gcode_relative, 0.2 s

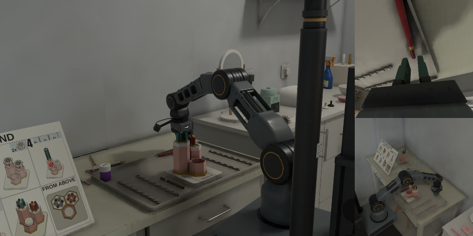R 601 -186 40, -5 -11 -99, 93 -38 0, 20. Base. Camera -386 956 537, 65 -72 -25, -75 -66 -2

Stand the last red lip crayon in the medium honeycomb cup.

G91 G1 X0.0 Y0.0 Z-3.1
